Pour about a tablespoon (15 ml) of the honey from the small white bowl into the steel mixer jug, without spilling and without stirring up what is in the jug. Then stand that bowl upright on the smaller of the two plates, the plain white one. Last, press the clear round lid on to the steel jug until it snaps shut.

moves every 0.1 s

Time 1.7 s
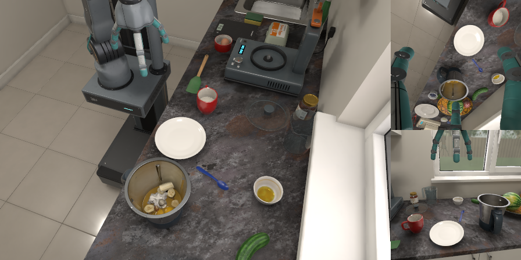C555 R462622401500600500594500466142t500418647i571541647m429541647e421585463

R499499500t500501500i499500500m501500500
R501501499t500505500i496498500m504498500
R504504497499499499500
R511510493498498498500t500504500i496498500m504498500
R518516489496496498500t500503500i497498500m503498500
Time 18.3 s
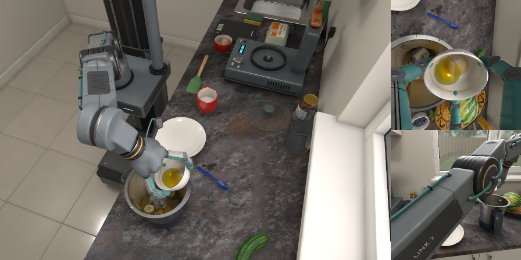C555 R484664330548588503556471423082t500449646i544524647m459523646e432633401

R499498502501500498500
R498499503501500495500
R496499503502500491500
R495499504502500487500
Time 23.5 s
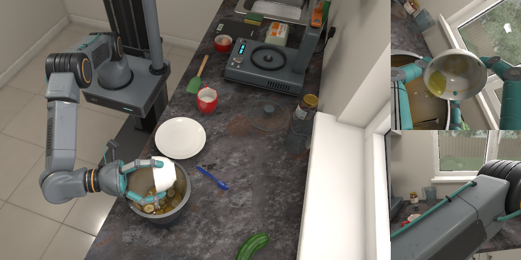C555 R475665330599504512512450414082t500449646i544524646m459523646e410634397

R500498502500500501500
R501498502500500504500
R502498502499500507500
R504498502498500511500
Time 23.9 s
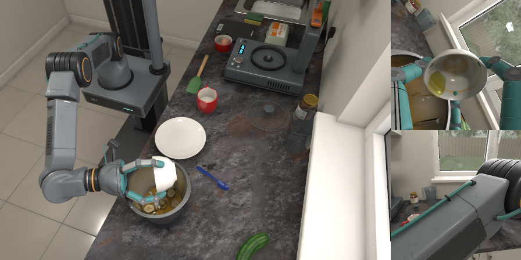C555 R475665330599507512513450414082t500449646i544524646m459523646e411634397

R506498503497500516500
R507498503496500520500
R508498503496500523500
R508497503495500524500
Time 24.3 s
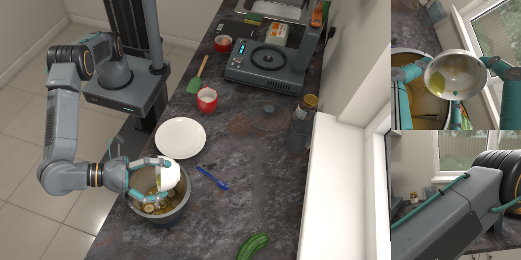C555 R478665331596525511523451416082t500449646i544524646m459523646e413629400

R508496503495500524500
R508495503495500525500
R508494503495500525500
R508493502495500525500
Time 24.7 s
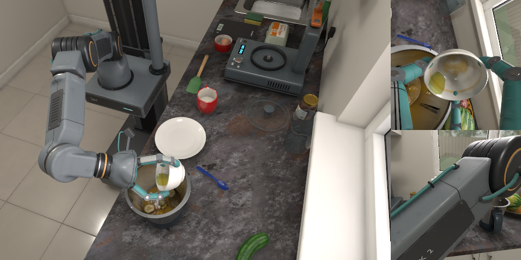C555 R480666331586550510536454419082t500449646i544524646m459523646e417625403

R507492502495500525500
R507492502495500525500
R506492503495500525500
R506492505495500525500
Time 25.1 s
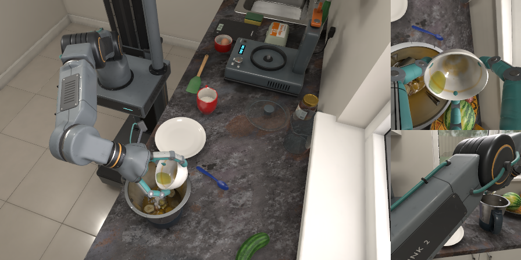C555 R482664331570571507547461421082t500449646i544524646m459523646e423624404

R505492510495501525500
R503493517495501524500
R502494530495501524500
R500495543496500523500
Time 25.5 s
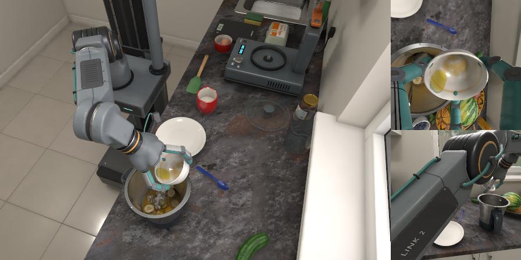C555 R483663335549587502556471422082t500449646i544524646m459523646e430621409

R498497557496500522500
R496498567496500521500
R495500574496500520500
R494502576497499520500
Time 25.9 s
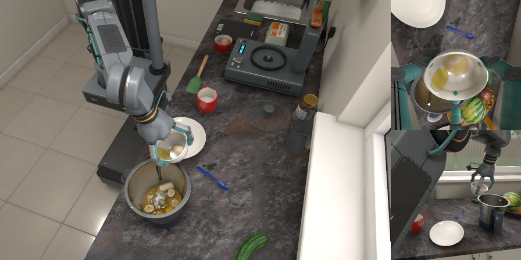C555 R482664353529596498561480423082t500449646i544524646m459523646e433604427

R495508573497499518500
R497515568498499516500
R499527560498500513500
R501537553499500510500
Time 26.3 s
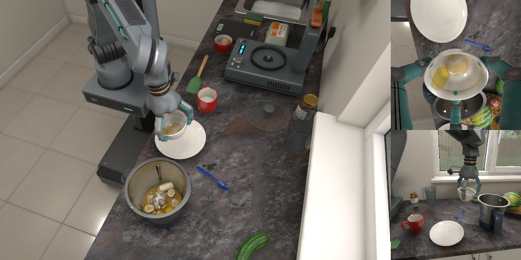C555 R481668374511599495564489424082t500449646i544524646m459523646e433594444

R502549546499500507500
R503556541500500505500
R504561538500500504500
R505562536
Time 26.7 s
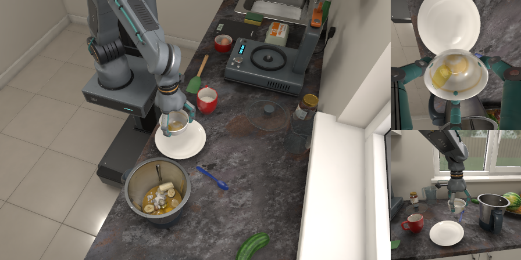C555 R482684388504600494565493424082t500449646i544524646m459523646e434592449

R504561532500500502500
R504557529
R502550522500500501500
R501541517
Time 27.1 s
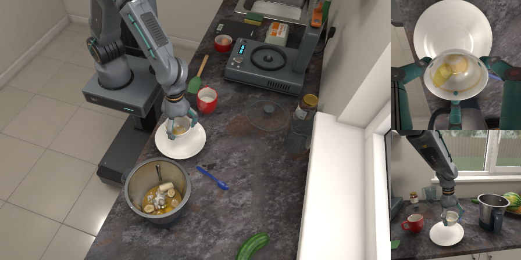C555 R484703397502600494565494424082t500449646i544524646m459523646e439594448

R500529510
R500519506
hold
R499504501
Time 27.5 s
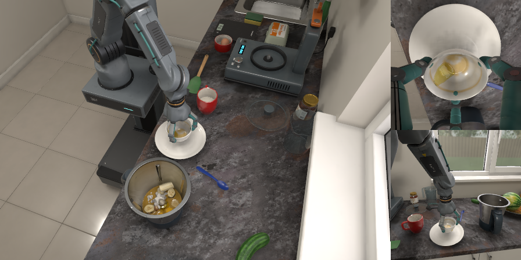C555 R484711399502600494565494424082t500449646i544524646m459523646e442596446

hold
hold
hold
hold
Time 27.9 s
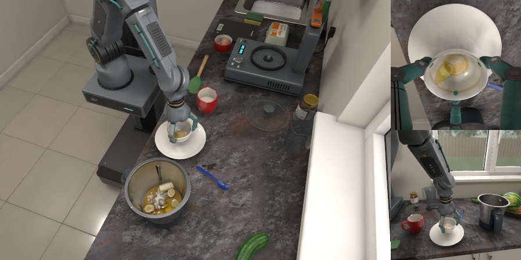C555 R484711399502600494565494424082t500449646i544524646m459523646e442596446

hold
hold
R499499499
hold
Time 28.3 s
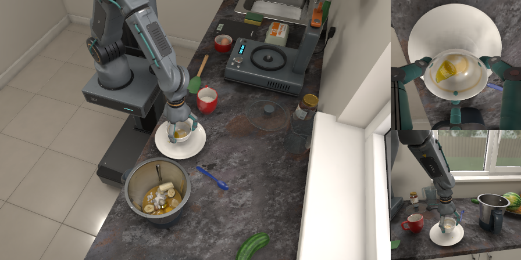C555 R484711399502600494565494424082t500449646i544524646m459523646e442596446

hold
hold
hold
hold
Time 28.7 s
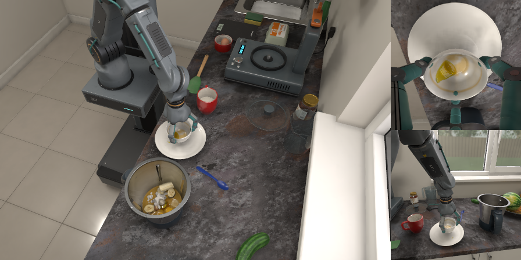C555 R484711399502600494565494424082t500449646i544524646m459523646e442597446

hold
hold
hold
hold
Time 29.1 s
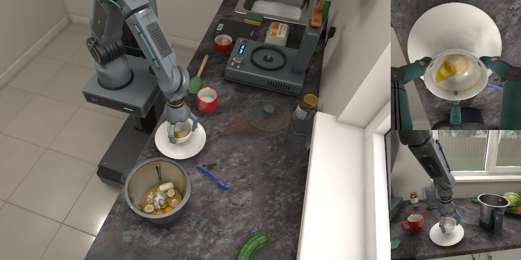C555 R484711399502600494565494424082t500449646i544524646m459523646e442597446

hold
hold
hold
hold
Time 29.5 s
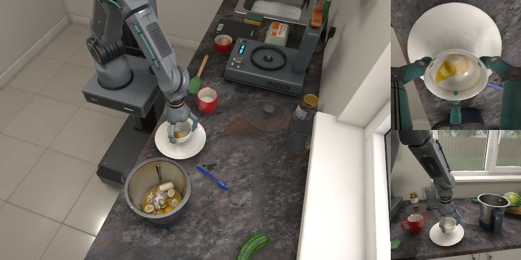C555 R484711399502600494565494424082t500449646i544524646m459523646e442597446

hold
R499501501499500501500t500506500i486494497m514493497
R500505503
R500509504
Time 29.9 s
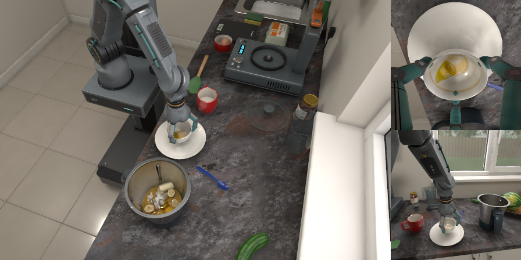C555 R484712399501600494565494424082t500449646i544524646m459523646e443597446

R501512505499500501500
R500512504
R500511503500500501500
R499508501
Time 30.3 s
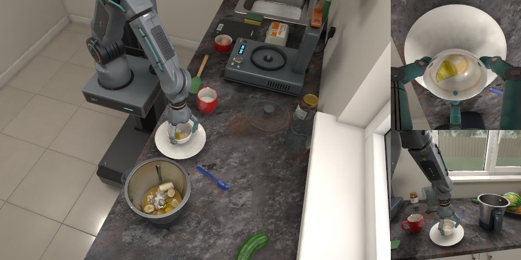C555 R484716400500600493565494424082t500449646i544524646m459523646e445598445

R499505500
R499503500
hold
hold
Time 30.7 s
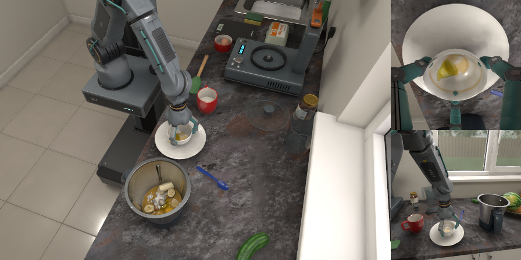C555 R484717400500600493565495424082t500449646i544524646m459523646e446599444

hold
hold
R499499500
hold
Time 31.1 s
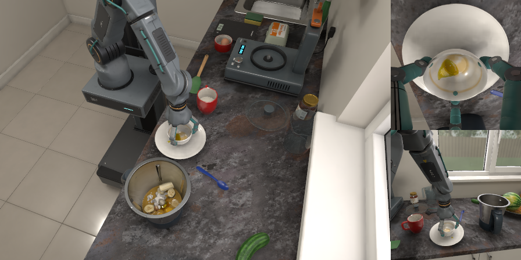C555 R484717400500600493565495424082t500449646i544524646m459523646e446599444

hold
hold
hold
hold
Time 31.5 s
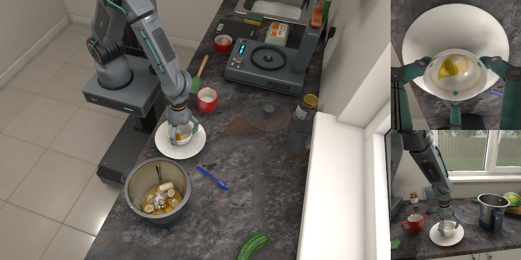C555 R484717400500600493565495424082t500449646i544524646m459523646e446599444

hold
hold
Rt500505500i490495499m510496499
Rt500501500i497499500m503499500
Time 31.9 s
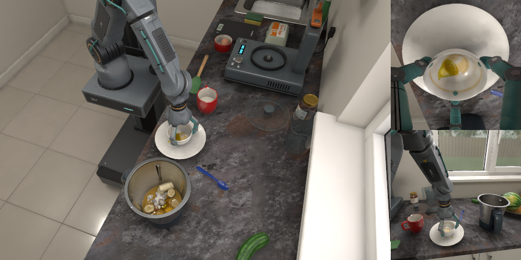C555 R484717400500600493565495424082t500449646i544524646m459523646e446599444

Rt500499500i501501500m499501500
Rt500496500i503502500m497502500
Rt500495500i504503500m495503500
Rt500486500i512508500m486509500
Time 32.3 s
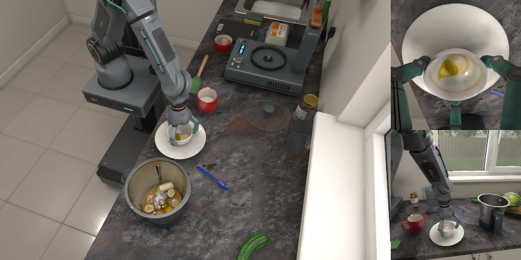C555 R484717400500600493565495424090t500445646i547526646m456525646e446599444

Rt500490500i510507500m488507500
Ri506504500m493505500
hold
hold
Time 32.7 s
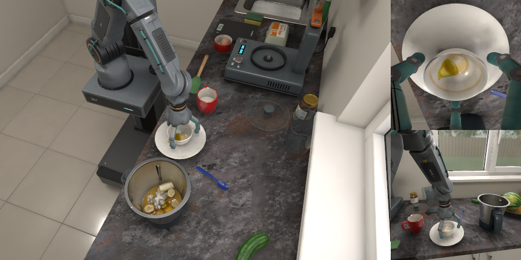C555 R484717400500600493565495424112t500436647i556532646m445532646e446599444

hold
hold
hold
hold
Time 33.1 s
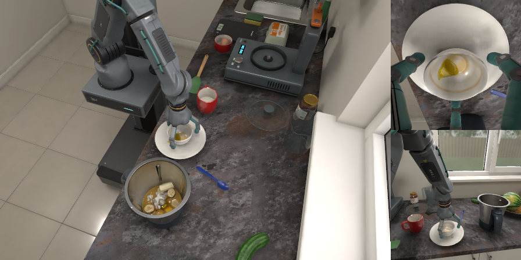C555 R484717400500600493565495424112t500436647i556532646m445532646e446599444

hold
hold
hold
R499496501
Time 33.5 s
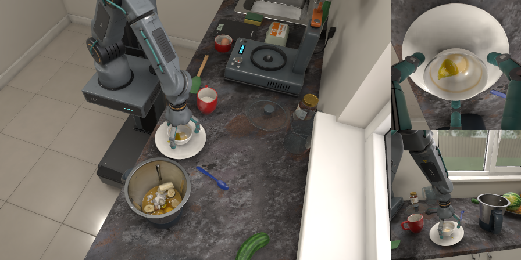C555 R484717400500600493565495424112t500436647i556532646m445532646e446599444

R499491501
R499481502
R500472503
R505460505500501500500
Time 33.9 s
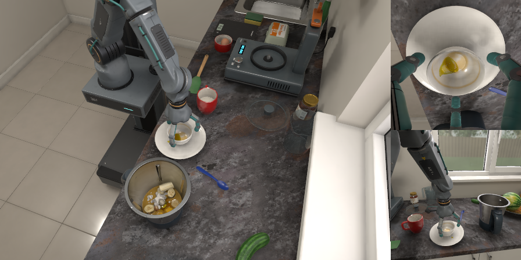C555 R484713400500600493565495424112t500435647i556532646m445532646e444597446

R510452507500502499500t500508500i493497500m506497500
R520447509500504498500t500514500i488494500m511494500
R528448513500506497500t500512500i488493500m511494500
R539454516500507497500i489493500m511494500
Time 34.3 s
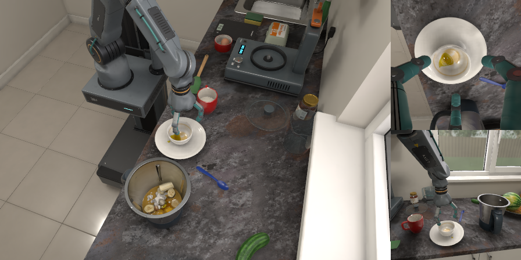C555 R489698403501600493562494422090t500447647i546527646m454527646e440593453

R548463519501509496500t500503500i489493500m511494500
R556476521501510496500t500503500i489494500m510494500
R562487523502510495500t500506500i496498500m505497500
R566497525502510495500t500511500i496498500m504497500
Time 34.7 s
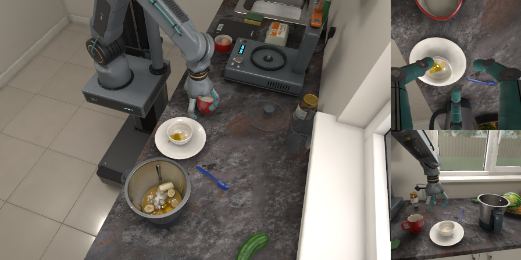C555 R505689409504600493554492416070t500452647i535520646m465521646e445594456

R568503526502510495500t500504500i499500500m501499500
R569507526501510495500t500503499i493496499m507496499
R569508526501510495500t500505500i498499500m502499500
R569509527501510494500t500504500i497498500m503498500
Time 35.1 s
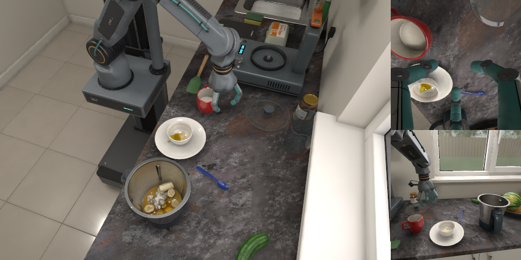C555 R527691417508600494544491411059t500459646i531518646m469518646e457600456

R570508527501510494500t500508499i493496498m508496498
R570509526501510494500t500501500i499499500m501499500
R569509526501510494500i503501501m497502501
R566511524502510494500
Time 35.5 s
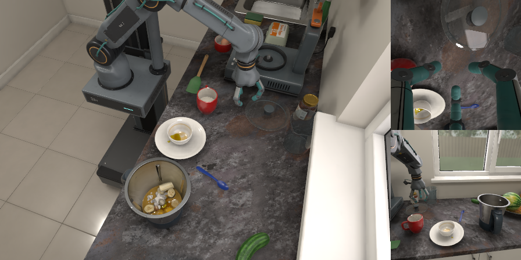C555 R549694425512599494534490406053t500463646i529517646m471517646e471610457

R562513523502510495500i503502501
R552515519502508495500
R541516514501507496500
R527514509501505496500
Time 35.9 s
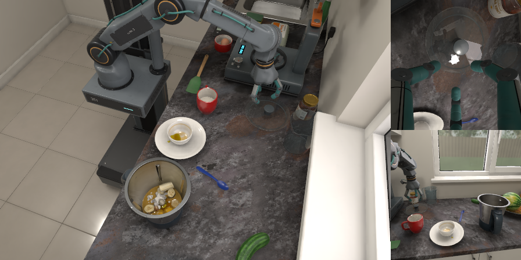C555 R566698431516599495524491403058t500463646i532518647m468519647e482621459

R517511504500504497500
R508507502
hold
R500501500
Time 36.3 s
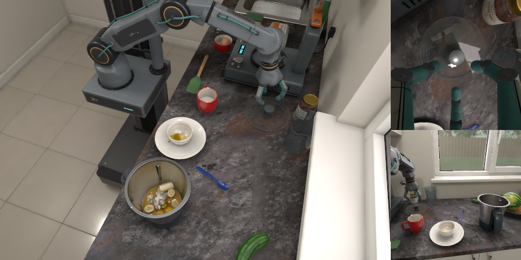C555 R571701432518598494521490403058t500463646i532518647m468519647e485625459

hold
hold
hold
hold
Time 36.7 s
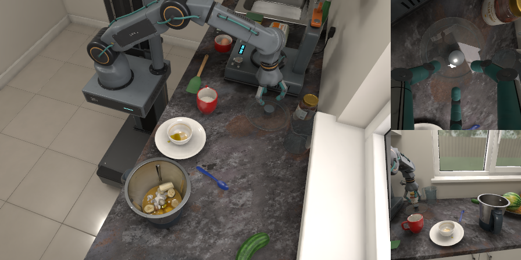C555 R571701432518598494521490403058t500463646i532518647m468519647e485625459

hold
hold
hold
hold
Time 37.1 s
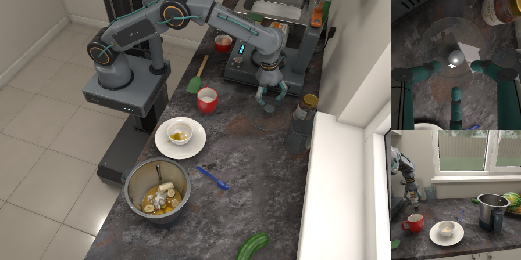C555 R571701432518598494521490403058t500463646i532518647m468519647e485625459

hold
hold
hold
hold
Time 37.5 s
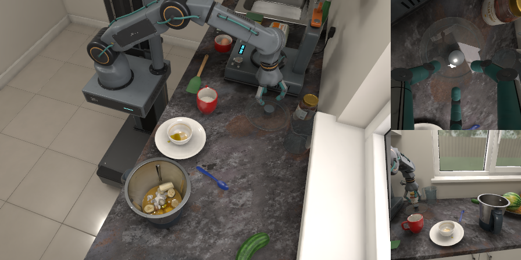C555 R571701432518598494521490403058t500463646i532518647m468519647e485625459

hold
hold
hold
hold
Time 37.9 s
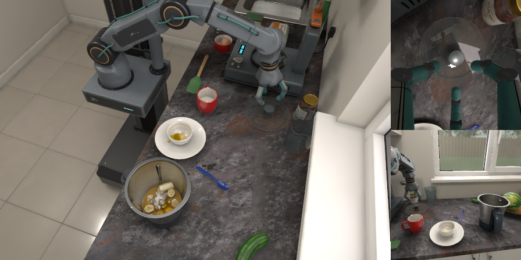C555 R571701432518598494521490403058t500463646i532518647m468519647e485625459

hold
hold
hold
hold
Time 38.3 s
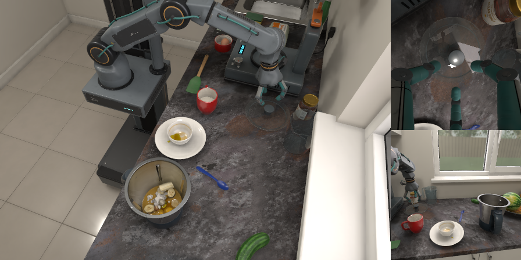C555 R571701432518598494521490403058t500463646i532518647m468519647e485625459

hold
hold
hold
hold
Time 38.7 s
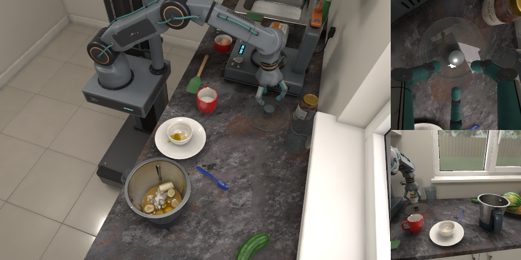C555 R571701432518598494521490403058t500463646i532518647m468519647e485625459

hold
hold
hold
hold
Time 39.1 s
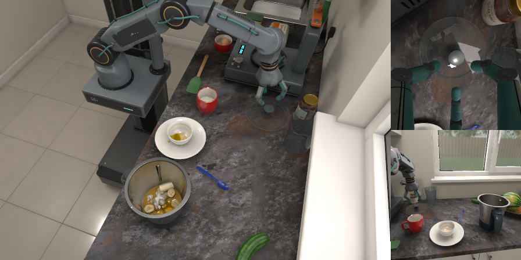C555 R571701432518598494521490403058t500463646i532518647m468519647e485625459

hold
R500503500
R501509500
R503520501
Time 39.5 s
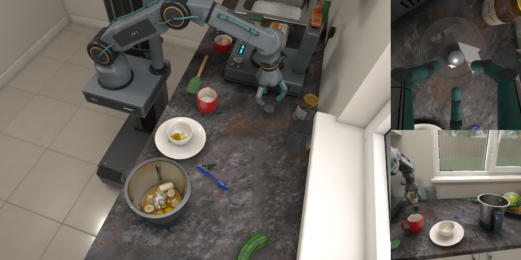C555 R571702432518598494521490403058t500463646i532518647m468519647e486625459

R505528501
R506535501
R506537500
R505534499
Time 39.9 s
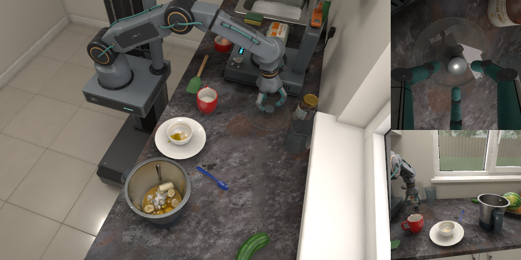C555 R573712433518598494521490403058t500463646i532518647m468519647e489630459

R504529499
R503521499
R501514499
R500507500
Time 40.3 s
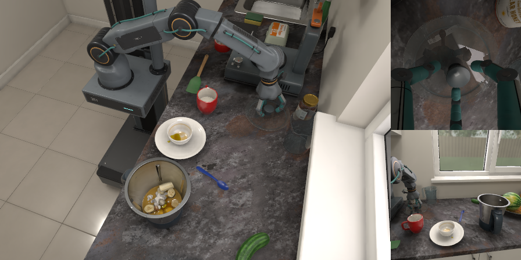C555 R575720432518598494521490403058t500463646i532518647m468519647e491635458

R499503500
hold
Rt500505500i495497500m505497500
Rt500511500i490494500m511494500
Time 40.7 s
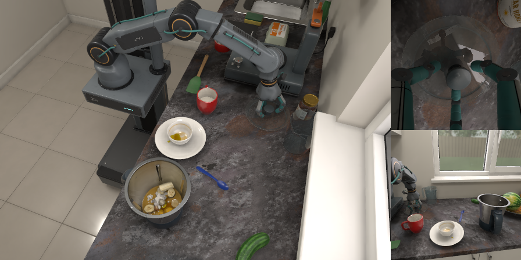C555 R575721432518598494521490403056t500464646i531518647m468518647e491635458

Rt500511500i490494500m511494500
Rt500512500i489494500m511493500
Rt500512501i501500500m511493500
Rt500506500i498499499m502498499
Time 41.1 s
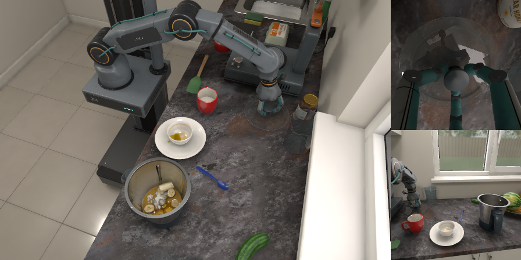C555 R575721432518598494521490403030t500479647i522512647m480511648e491635458

Rt500504497i489494495m509495495
Rt500513491i475486486m520488486
Rt500522486i467482478m530482477
Ri470484480m529483479
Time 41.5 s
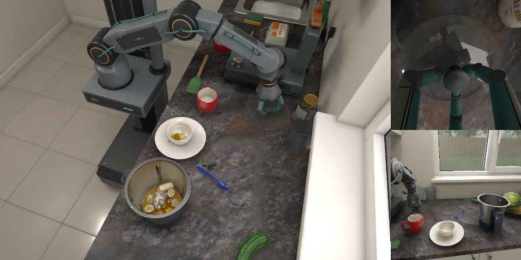C555 R575721433518598494521490403024t500480645i518509645m483510645e491635458

Ri472485481m528484480
Rt500520489
hold
hold
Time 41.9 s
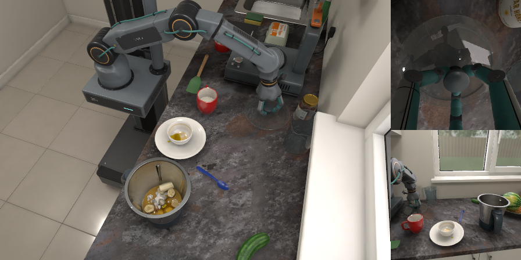C555 R575721433518598494521490403023t500481644i518509645m483510645e491635458

hold
hold
R499496499
R498493499
